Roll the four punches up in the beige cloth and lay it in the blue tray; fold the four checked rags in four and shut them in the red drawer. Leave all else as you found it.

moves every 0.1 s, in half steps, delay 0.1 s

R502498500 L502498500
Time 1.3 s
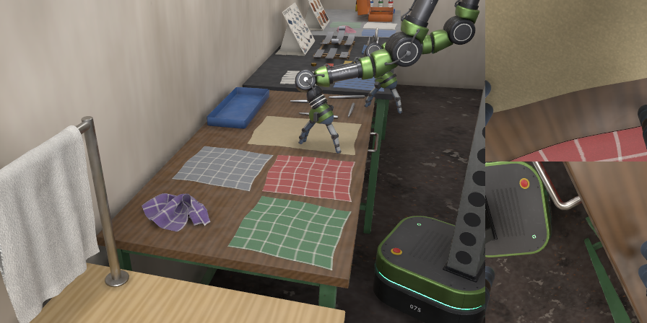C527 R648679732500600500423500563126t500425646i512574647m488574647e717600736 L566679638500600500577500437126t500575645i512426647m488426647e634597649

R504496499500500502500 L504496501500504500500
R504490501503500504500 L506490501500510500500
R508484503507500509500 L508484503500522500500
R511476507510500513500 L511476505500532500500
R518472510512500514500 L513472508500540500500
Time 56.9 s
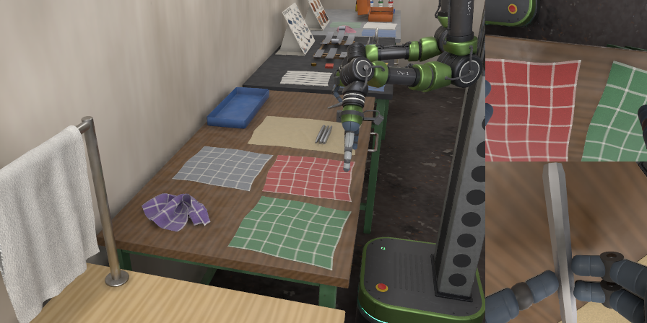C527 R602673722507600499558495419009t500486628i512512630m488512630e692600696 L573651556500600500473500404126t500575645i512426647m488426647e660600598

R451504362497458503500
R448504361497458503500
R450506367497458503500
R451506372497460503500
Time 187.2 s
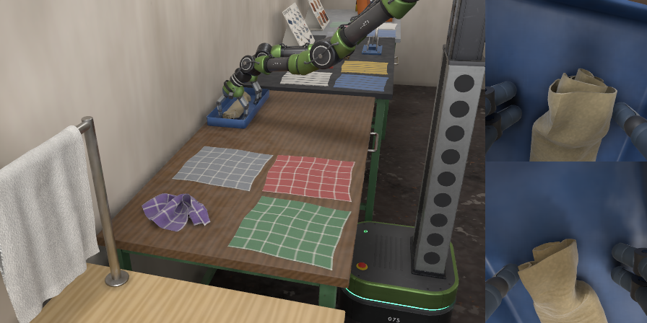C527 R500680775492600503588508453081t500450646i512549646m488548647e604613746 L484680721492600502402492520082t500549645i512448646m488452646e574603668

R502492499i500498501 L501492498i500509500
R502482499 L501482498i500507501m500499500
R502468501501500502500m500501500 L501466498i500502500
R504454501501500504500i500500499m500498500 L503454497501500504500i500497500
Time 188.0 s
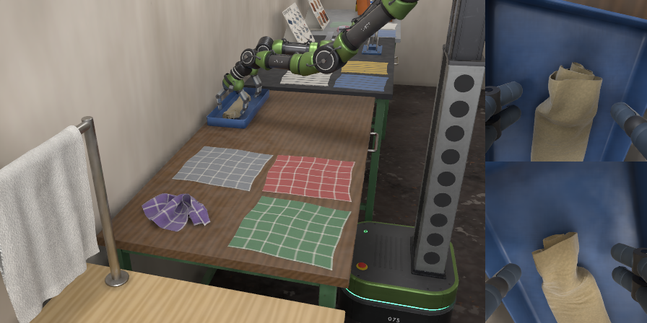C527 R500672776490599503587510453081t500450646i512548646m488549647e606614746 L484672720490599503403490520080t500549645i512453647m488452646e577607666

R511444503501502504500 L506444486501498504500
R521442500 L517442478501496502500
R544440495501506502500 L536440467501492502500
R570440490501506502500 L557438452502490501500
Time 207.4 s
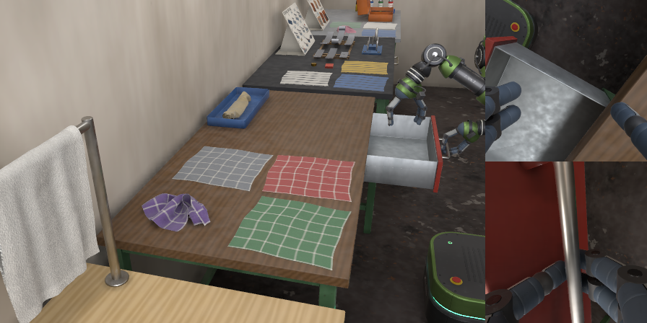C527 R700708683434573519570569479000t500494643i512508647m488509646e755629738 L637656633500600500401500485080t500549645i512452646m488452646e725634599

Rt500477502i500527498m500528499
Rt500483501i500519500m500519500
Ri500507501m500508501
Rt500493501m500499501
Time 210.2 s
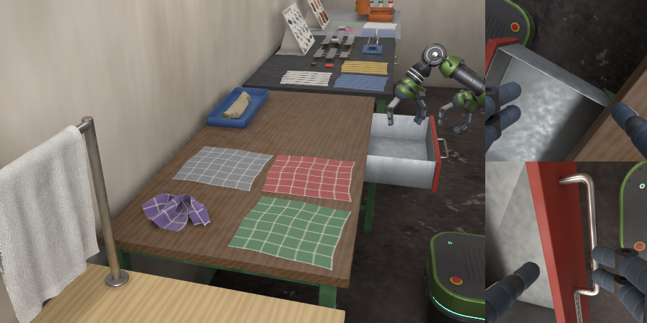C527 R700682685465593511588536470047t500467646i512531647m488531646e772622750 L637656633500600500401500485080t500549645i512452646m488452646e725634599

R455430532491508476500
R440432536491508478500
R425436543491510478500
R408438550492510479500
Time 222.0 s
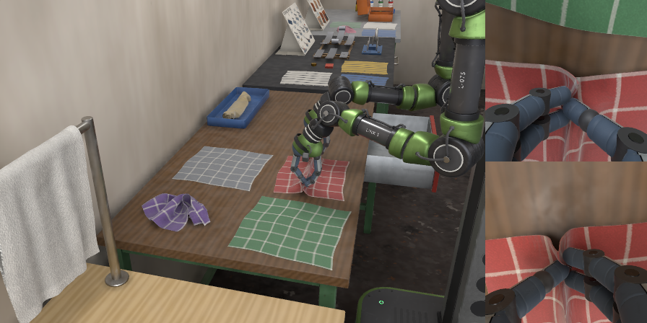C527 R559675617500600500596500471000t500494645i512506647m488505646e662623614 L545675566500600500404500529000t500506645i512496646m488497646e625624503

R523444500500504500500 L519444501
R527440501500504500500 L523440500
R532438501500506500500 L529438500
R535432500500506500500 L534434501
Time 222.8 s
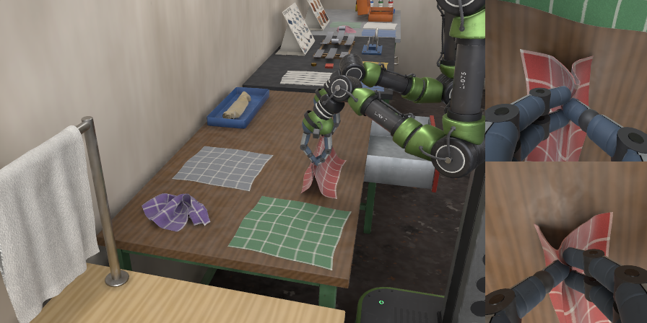C527 R568655617500600500594500466000t500494645i512506647m488505646e668622615 L553655567500600500404500529000t500506645i512496646m488497646e626624501

R534444501 L534444501
R523464502 L523464500
R513480501500502500500 L513480501
hold
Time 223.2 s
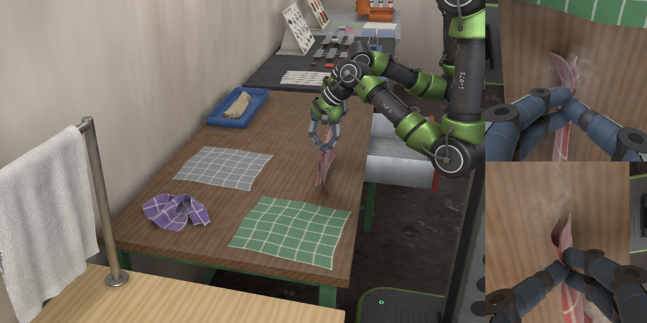C527 R572648618500600500594500465000t500494645i512506647m488505646e670622615 L557648567500600500404500529000t500506645i512496646m488497646e625624500

hold
L502498499
hold
hold
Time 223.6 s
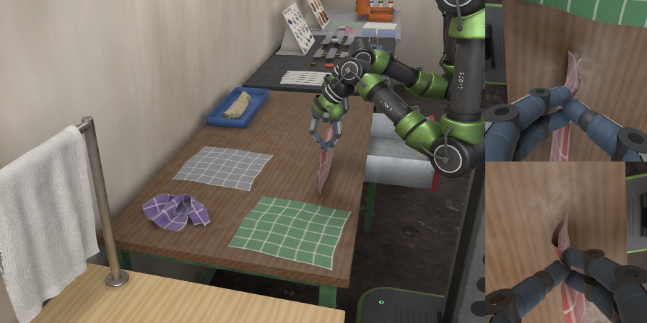C527 R573647618500600500594500465000t500494645i512506647m488505646e670622615 L558647567500600500404500529000t500506645i512496646m488497646e625624501

hold
hold
R504500499
hold
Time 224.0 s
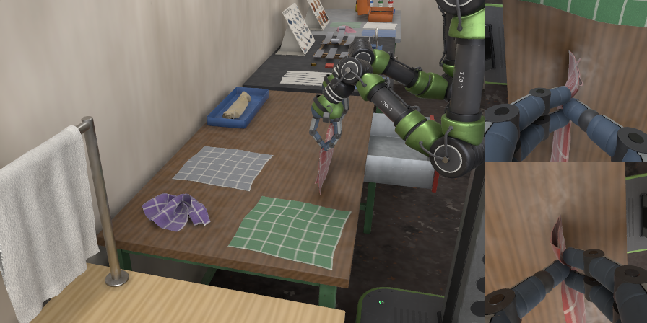C527 R573647618500600500593500465000t500494645i512506647m488505646e670622615 L558647567500600500404500529000t500506645i512496646m488497646e625624501

hold
hold
hold
R492502502499500498500 L492502502499500498500
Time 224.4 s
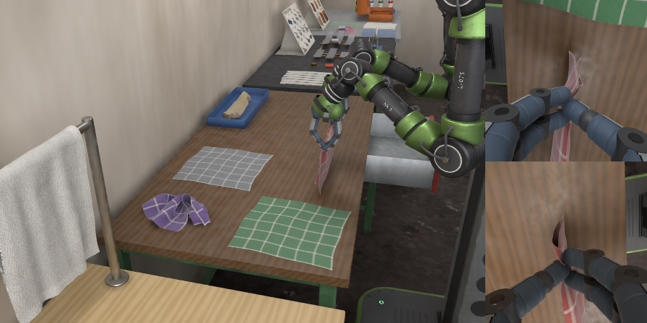C527 R573647618500600500593500465000t500494645i512506647m488505646e670622615 L558647567500600500404500529000t500506645i512496646m488497646e625624501

R481506505498500494500 L481508505498500494500
R465514510497500490500 L465514510497500490500
R454520513496500487500 L454522513496500487500
R446526515496500485500 L446526515496500485500
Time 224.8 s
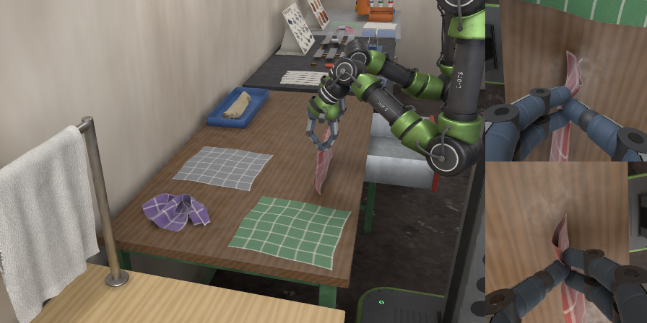C527 R570648618503600499593497465000t500494645i512506647m488505646e667622614 L555648568503600499404503529000t500506645i512496646m488497646e623624503

R444530516495500483500 L444530516495500483500
R446534515495500483500 L446534515495500483500
R448538515495500483500 L448538515495500483500
R450542514495500481500 L450542514495500483500
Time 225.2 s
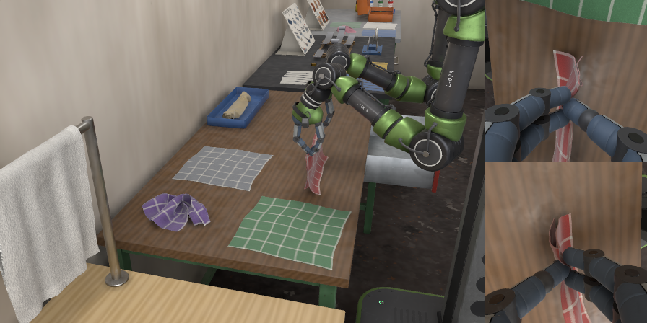C527 R561654621513599496593486465000t500494645i512506647m488505646e651624614 L546654571514599496405514528000t500506645i512496646m488497646e614624512

R450544514495500481500 L450544514495500481500
R451546516495500481500 L450546514495500481500
R452548514495500483500 L450546514495500481500
R452548516495500483500 L452546514495500483500
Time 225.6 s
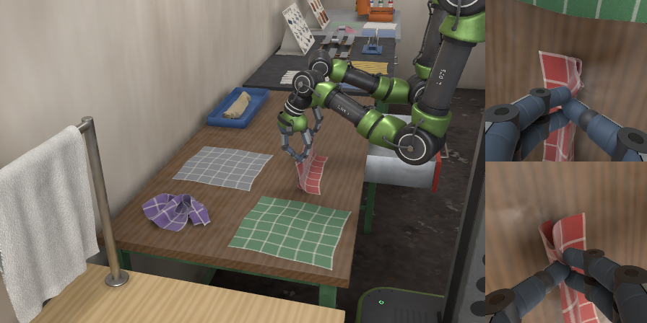C527 R554660623522597493591476465000t500494645i512506647m488505646e642624615 L539660573523597493407524528000t500506645i512496646m488497646e608623517

R454546515495500483500 L454546513495500483500
R454544513495500481500 L456544513495500483500
R456542513495500481500 L456542513495500481500
R456540513495500481500 L456540513495500481500
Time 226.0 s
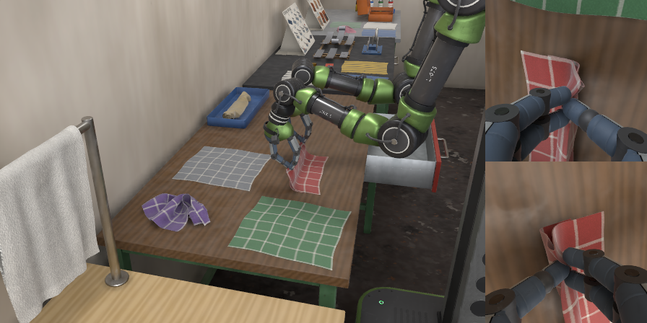C527 R547667625532594490588466466000t500494645i512506647m488505646e631622616 L532667575532594490410534527000t500506645i512496646m488497646e599621523

R456538513494500479500 L456538513494500479500
R456536513494500479500 L456536513494500479500
R456534513494500479500 L456536513494500479500
R456532513494500479500 L458534512494500479500
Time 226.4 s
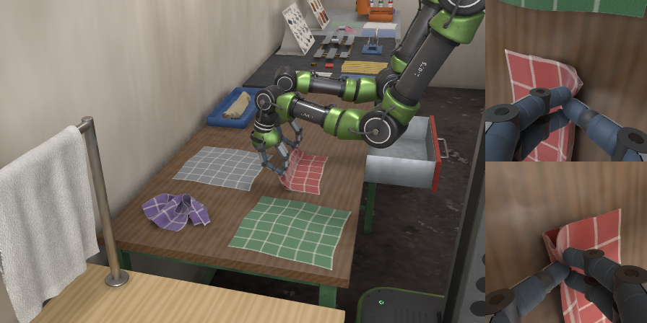C527 R540673627543589487583455467000t500494645i512506647m488505646e619619618 L525673577543589487414545526000t500506645i512496646m488497646e589616529

R458530512494500479500 L460530511494500479500
R465526510495500483500 L465524510495500483500
R473520508496500487500 L473518506496500487500
L485512504498500492500
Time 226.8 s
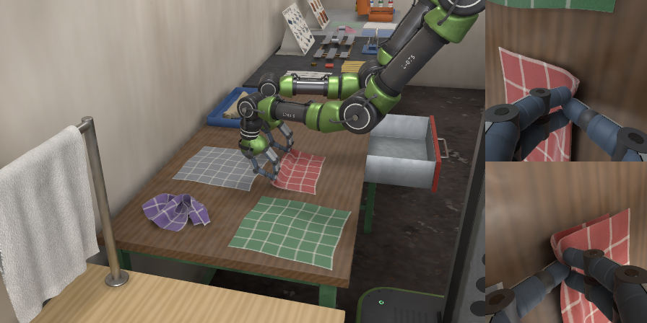C527 R534678629553584484578445469000t500494645i512506647m488505646e605613620 L519678579553584484420555524000t500506645i512496646m488497646e577609536

R494504502497500497500
L500500500
hold
hold
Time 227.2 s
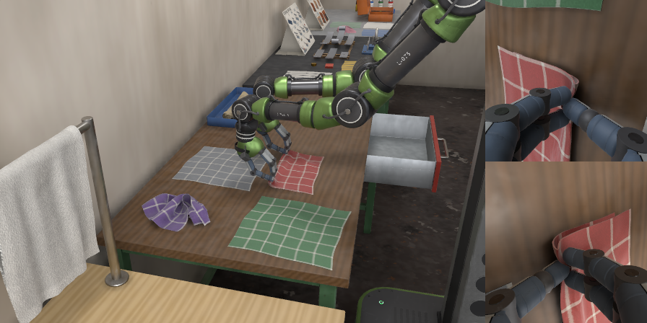C527 R533679630555582483576443470000t500494645i512506647m488505646e600610621 L517679580555582484421557524000t500506645i512496646m488497646e572605538

R500498500
Rm500488495 Li500511495m500511495
Rt500508495i500494496m500494497 Lt500492495i500505497m500505497
Rt500496499i500505499m500506499 Lt500504499i500494500m500493500
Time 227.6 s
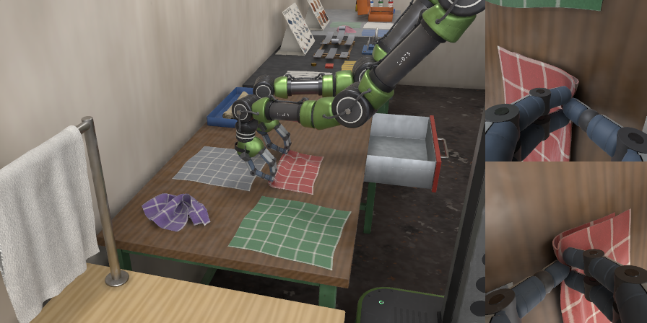C527 R532679630555582483576443470000t500494645i512506647m488505646e600610621 L517679580555582484421557524000t500506645i512496646m488497646e572605538

Rt500487500i500512500m500513500 Lt500513500i500486500m500485500
Rt500485501i500514501m500515501 Lt500515501i500485501m500484501
Ri500511501m500511501
Rt500495500i500505500 Lt500505500
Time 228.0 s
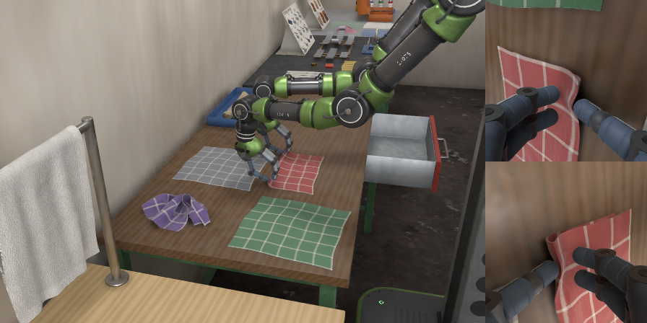C527 R532679630555582483576443470017t500482645i512516647m488517647e600610621 L517679580555582484421557524017t500518645i512484647m488484646e572605538

Rt500499500m500501500 Lt500501500i500498500m500498500
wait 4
R496492501501500504500t500494500i500506500m500506500 L496492499501500502500
R491484505504500507500 L488486501502500506500
R481474507506500513500 L478476504503500512500
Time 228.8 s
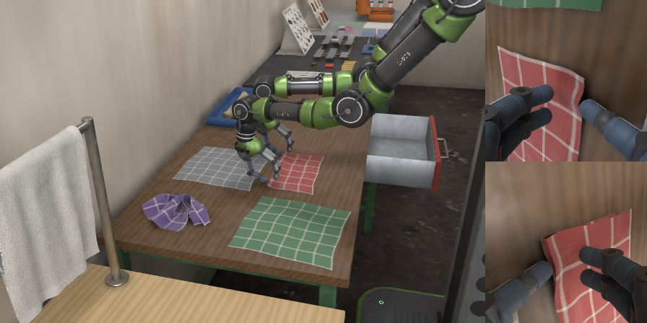C527 R532679630554582483577444470027t500477646i512521646m488521647e600610621 L517679580554582484421557524023t500521645i512480647m488480647e572605538

R478468510507500517500 L474468505505500517500
R477464508507502519500 L478464504506498521500
R485464506508506521500 L483460499505496524500
R496464501510516520500 L491458492505492524500
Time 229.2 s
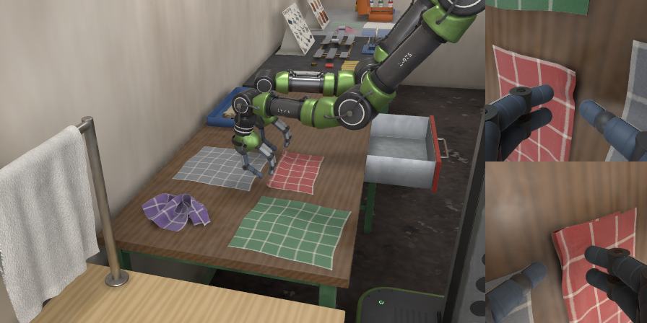C527 R528675631547587486581451468034t500474646i512525647m488525647e602611621 L513675581547587486417549525023t500521645i512480647m488480647e573607538

R503464497514526521500 L499456482503488524500
R510464493516532520500 L504456470503484524500
R514464490518536520500 L507456460501484525500
R520466488518536518500 L507456452501482525500
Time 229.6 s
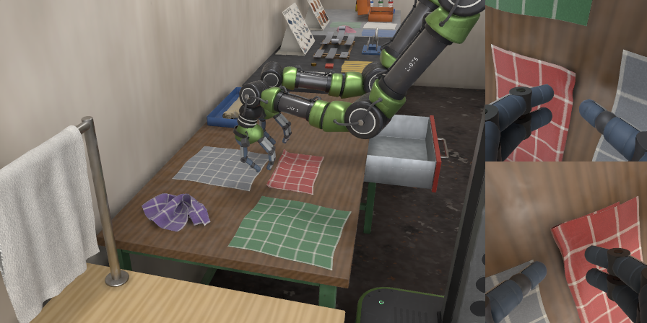C527 R528670631535593487581463454034t500474646i512525647m488525647e608614619 L512669578536593490410538520023t500521645i512480647m488480647e580611534

R521470486518538518500 L507456446501482525500
R522472483518538518500 L508458441500482523500
R524476483520538519500 L510462441500482523500
R524482481520538519500 L513468442500482523500
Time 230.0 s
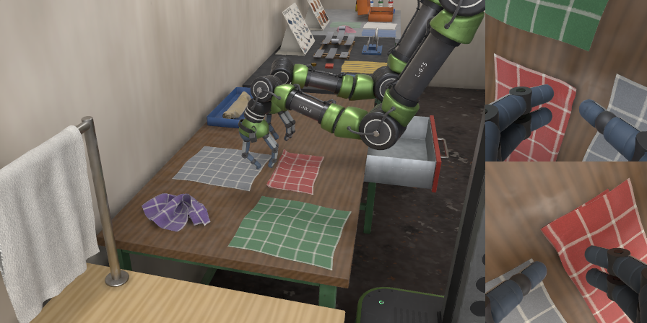C527 R531665629524597490573476436034t500474646i512525647m488525647e615617617 L513662570525597494404525512023t500521645i512480647m488480647e588616528

R522486481518538518500 L515472444500482523500
R522492481512540513500 L516476446501482518500
R522496481505542509500 L516480448500484515500
R519500480500544508500 L519482449501484510500
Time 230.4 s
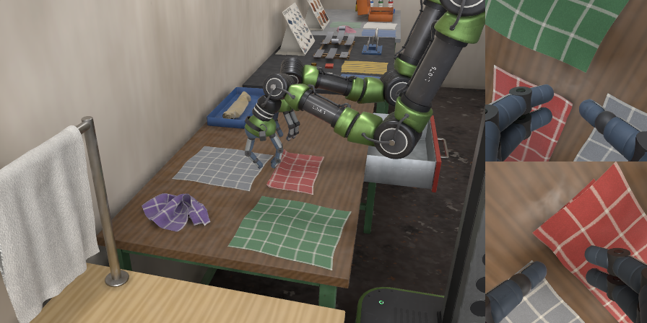C527 R534663627513599495560488421034t500474646i512525647m488525647e622620614 L514658562514599496401514502023t500521645i512480647m488480647e596620522

R521504477498546507500 L523484450501484510500
R520506474497546505500 L528484451500484508500
R521506471497546505500 L529486450500486508500
R523508471497546505500 L533486449500486508500
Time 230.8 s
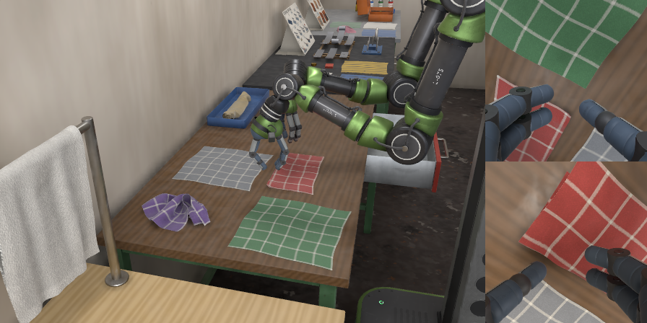C527 R536664623508599491540489409034t500474646i512525647m488525647e624621614 L517656554509600498401509494023t500521645i512480647m488480647e602622517

R522512469497546505500 L535488446500486508500
R524516466497546505500 L537488448500486508500
R523518464497546505500 L539490447502484508500
R523522462497546505500 L541492447502484508500
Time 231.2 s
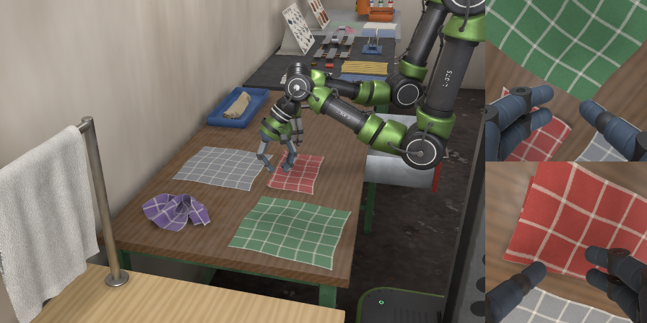C527 R539666618503599489517488402034t500474646i512525647m488525647e626621613 L522654546505600499401505487023t500521645i512480647m488480647e609623513

R523522462497544505500 L543494448502484508500
R520522467497538503500 L539496454500488506500
R517518472497530503500 L533498462499490504500
R512514482499520502500 L522498475
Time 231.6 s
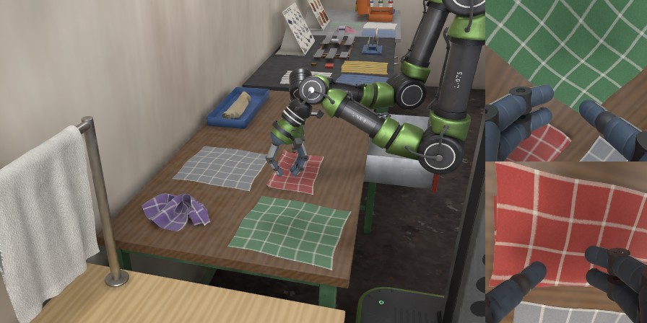C527 R542669613497599487495487401034t500474646i512525647m488525647e628622612 L528653539501600500402501479023t500521645i512480647m488480647e618624508

hold
hold
hold
hold
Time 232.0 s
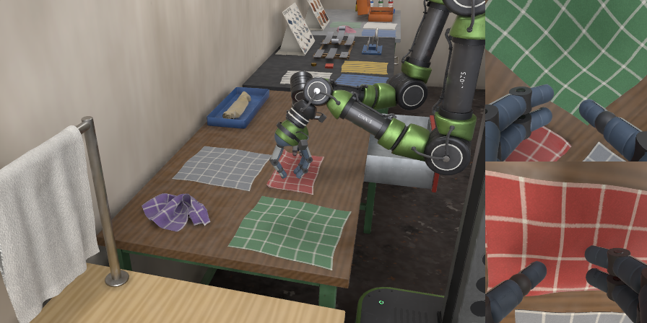C527 R543671611496599487489487402034t500474646i512525647m488525647e629622611 L530653536500600500403500477023t500521645i512480647m488480647e622624507

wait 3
R502498499 L502500501
hold
hold
R499502484504504499500t500499500i500501500m500501500 L502498501
R495508466507510496500
R490518443513518494500
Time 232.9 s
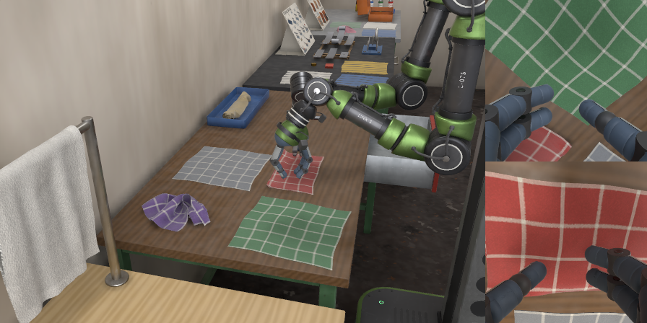C527 R543671609496599489487488402035t500473646i512526647m488526647e628621611 L530653537500600500403500477023t500521645i512480647m488480647e622624507

R487524431517524493500
R488528437519524493500
R491528455517522493500
R497528476
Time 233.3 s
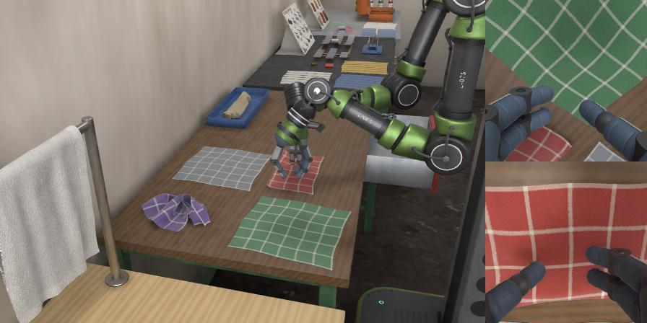C527 R541675601499600497476496403036t500473646i512526647m488526647e622620607 L530653537500600500403500477023t500521645i512480647m488480647e621624507

R501528489
R501528498502504499500
R502528499
R502526501
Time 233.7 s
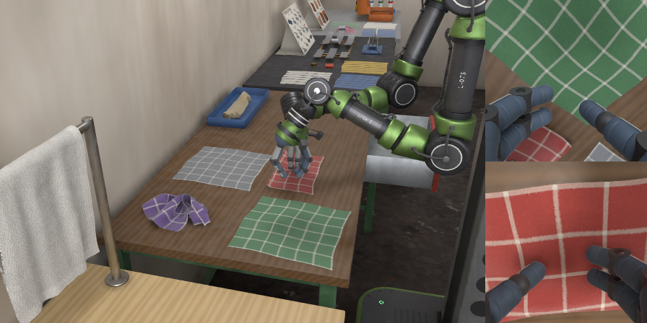C527 R540679599500600500472500404036t500473646i512526647m488526647e619618605 L530653537500600500403500477023t500521645i512480647m488480647e622624507

R502520501
R502512499
R502506499
hold
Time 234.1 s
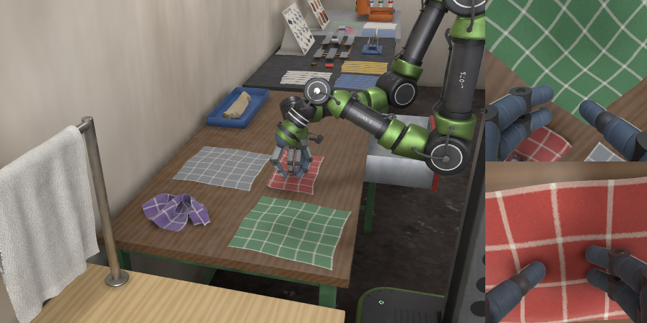C527 R540682599500600500471500404036t500473646i512526646m488526647e618618605 L530653537500600500403500477023t500521645i512480647m488480647e622624507

hold
Rm500501500
hold
Rt500504500i500497500m500496500
Rt500505500i500496500
Ri500496500
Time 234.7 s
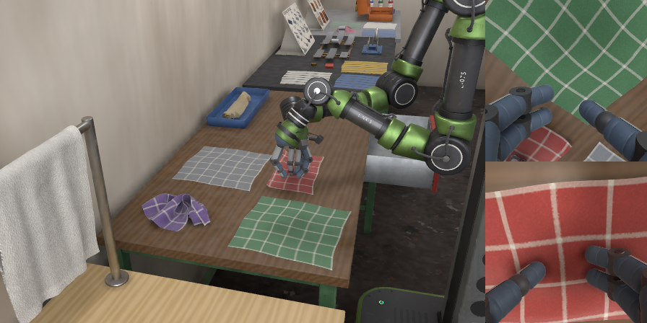C527 R540682599500600500471500404034t500474645i512525646m488525646e618618605 L530653537500600500403500477023t500521645i512480647m488480647e621624507

Rt500505500i500496500m500495500
Rt500505500i500496500
Rt500505500i500496500m500496500
Rt500505500i500496500m500496500
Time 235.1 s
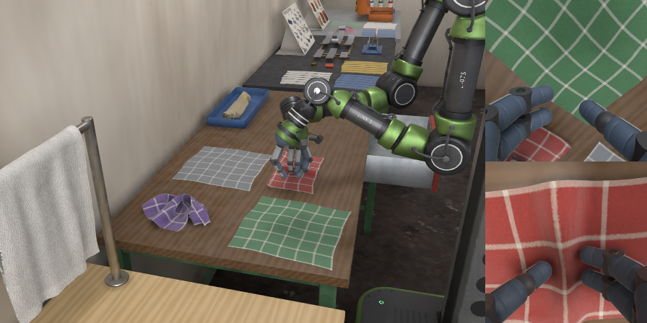C527 R540682599500600500471500404024t500479645i512520646m488520646e618618605 L530653537500600500403500477023t500521645i512480647m488480647e621624507

Rt500505500i500496500m500496500
Rt500505500i500496500m500496500
Rt500505500i500496500m500496500
Rt500504500i500496500m500496500
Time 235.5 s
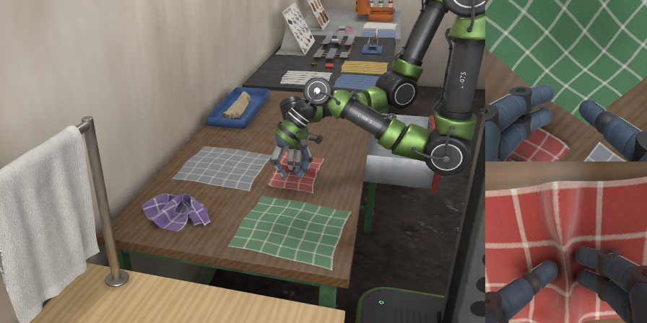C527 R540682599500600500471500404015t500484645i512516646m488516646e618618605 L530653537500600500403500477023t500521645i512480647m488480647e621624507

Rt500504500i500496500m500496500
Rt500504500i500496500m500496500
Rt500504500i500496500m500496500
Rt500504500i500496500m500496500
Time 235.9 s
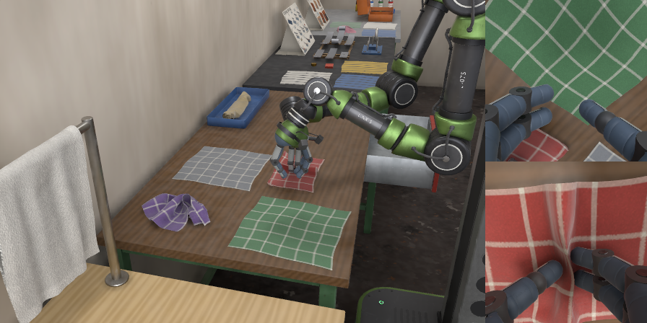C527 R540682599500600500471500404006t500489645i512512646m488512646e618618605 L530653537500600500403500477023t500521645i512480647m488480647e621624507

Rt500504500i500496500m500495500
Rt500505500i500495500m500495500
Rt500499500i500495500m500495500
Ri500494500m500494500
Rt500500499i500498499m500493499
Rm500493499
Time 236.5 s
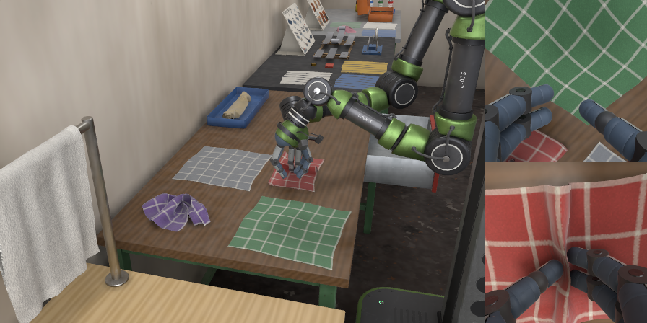C527 R540682599500600500471500404003t500488646i512509648m488507648e618618605 L530653537500600500403500477023t500521645i512480647m488480647e621624507

Rt500504499i500496499m500497499
Rt500508497i500493498m500494497
Rt500512495i500489496m500491495
R505502503500498500500t500515493i500488494m500489494
R505496503500496500500i500488495
R505488503498492501500
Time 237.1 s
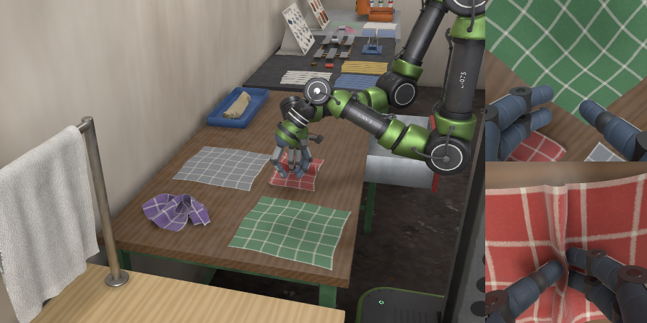C527 R540682599500600500471500404001t500489646i512508647m488505647e618618605 L530653537500600500403500477023t500521645i512480647m488480647e621624507

R505478503496490501500
R505468503496488501500
R503462503496486501500
R503458503496486501500
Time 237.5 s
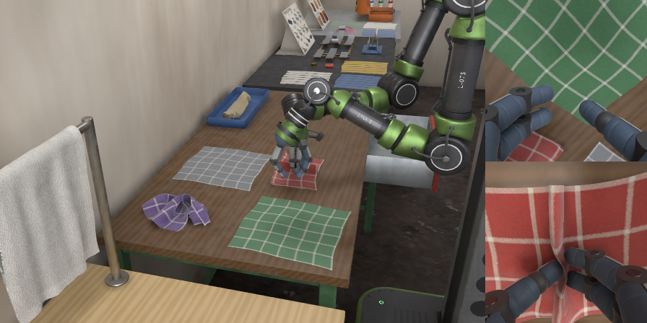C527 R541680599500600499476499403000t500489645i512507647m488505646e620619606 L530653537500600500403500477023t500521645i512480647m488480647e621624507

R503456503496484501500
R504454505497482503500
R505450509497478503500
R506446513497476503500
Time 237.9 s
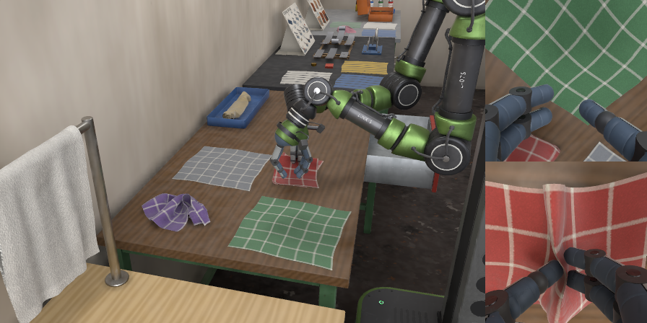C527 R541673599499600497484497401000t500489645i512507647m488505646e622620606 L530653537500600500403500477023t500521645i512480647m488480647e622624507

R508444514499474502500
R511442518499474502500
R512442520499474502500
R512440521499474502500
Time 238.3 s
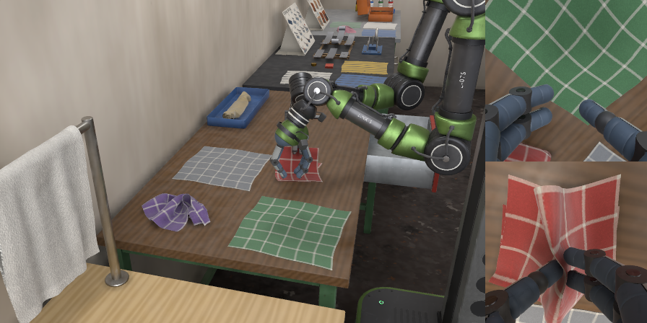C527 R542665601498600495497495400000t500489645i512506647m488505646e625621608 L530653537500600500403500477023t500521645i512480647m488480647e621624507

R513442523499476502500
R516442529498478501500m500490496
R518444534498480501500
R522444540500482500500
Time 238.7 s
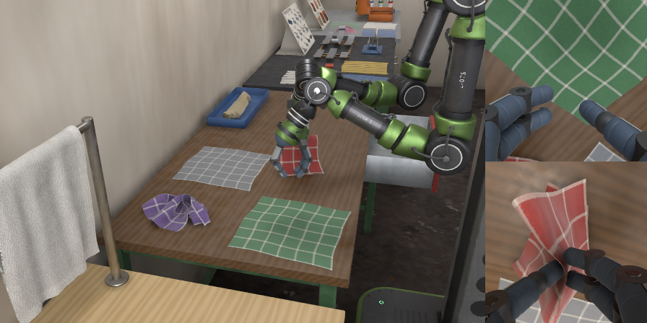C527 R543656605498600494510494401000t500489645i512506647m488505646e628621609 L530653537500600500403500477023t500521645i512480647m488480647e621624507

R525444545501482502500
R525450545501484502500
R522458540501486502500
R516472527
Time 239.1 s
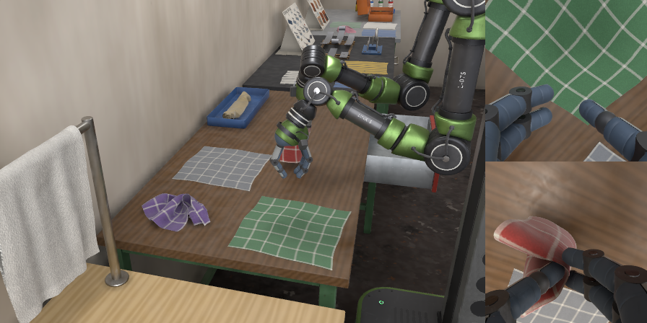C527 R546648611498600493519494402000t500491645i512505646m488504646e631622611 L530653537500600500403500477023t500521645i512480647m488480647e621624507

R511484516
hold
hold
hold
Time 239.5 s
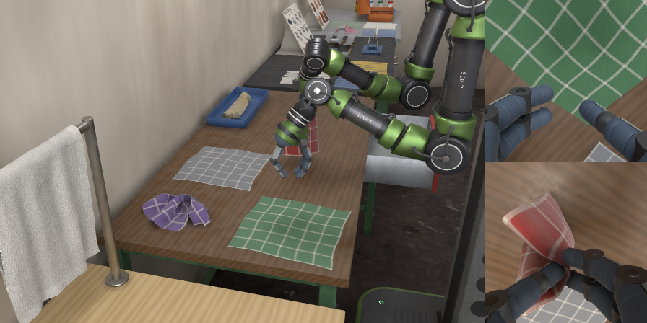C527 R548644614498600493523494403000t500491645i512505646m488504646e632622612 L530653537500600500403500477023t500521645i512480647m488480647e621624507

hold
hold
hold
hold
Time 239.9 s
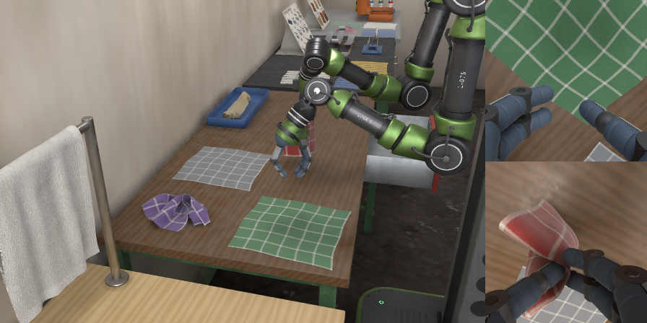C527 R548644615498600493523494403000t500491645i512505646m488504646e632622612 L530653537500600500403500477023t500521645i512480647m488480647e621624507

hold
hold
hold
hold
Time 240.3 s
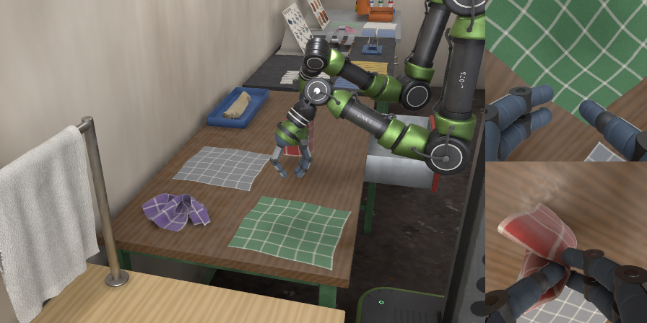C527 R548644615498600493523494403000t500491645i512505646m488504646e632622612 L530653537500600500403500477023t500521645i512480647m488480647e621624507

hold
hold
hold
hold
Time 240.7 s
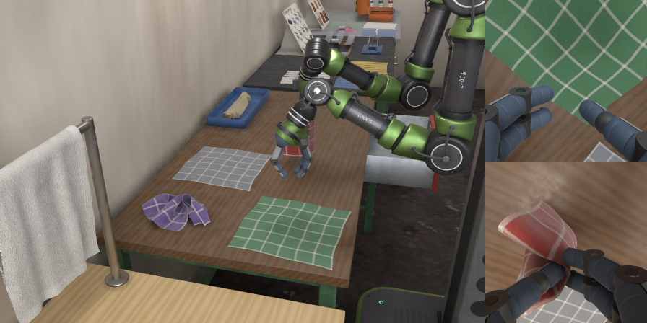C527 R548644615498600493523494403000t500491645i512505646m488504646e632622612 L530653537500600500403500477023t500521645i512480647m488480647e621624507

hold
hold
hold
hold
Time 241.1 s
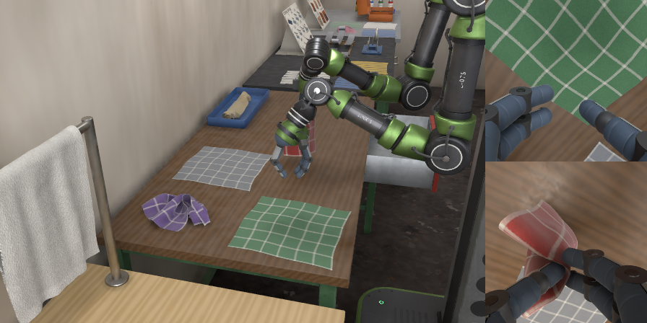C527 R548644615498600493523494403000t500491645i512505646m488504646e632622612 L530653537500600500403500477023t500521645i512480647m488480647e621624507

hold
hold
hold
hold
